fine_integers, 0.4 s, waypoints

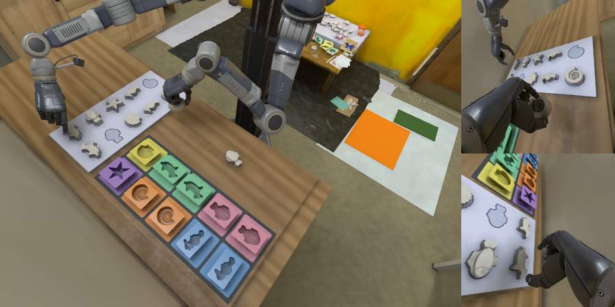R 725 -258 94, 23 -10 -97, 41 91 0, 41, tips 15 8 124, 15 85 126, 6 43 74, -10 41 66, -22 39 59. L 412 -22 114, 0 0 -100, -61 79 1, 28, tips 14 -17 124, 15 -75 126, 7 -45 64, -10 -42 57, -22 -41 52. Base. Camera 819 495 783, -45 -29 -84, -62 78 6
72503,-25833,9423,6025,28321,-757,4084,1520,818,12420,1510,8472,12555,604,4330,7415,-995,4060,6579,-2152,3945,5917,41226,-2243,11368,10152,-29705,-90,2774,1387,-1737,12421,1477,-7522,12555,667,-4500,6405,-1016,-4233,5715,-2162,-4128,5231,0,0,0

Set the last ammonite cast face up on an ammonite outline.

72493,-25830,9422,6023,28323,-761,4048,1516,829,12421,1513,8493,12555,605,4334,7440,-1001,4062,6514,-2127,3945,5923,39588,-11554,11061,3373,-31170,-52,1231,1409,-2522,12330,1623,-6703,12478,665,-4501,6396,-1043,-4173,5772,-2099,-4044,5300,4,0,5
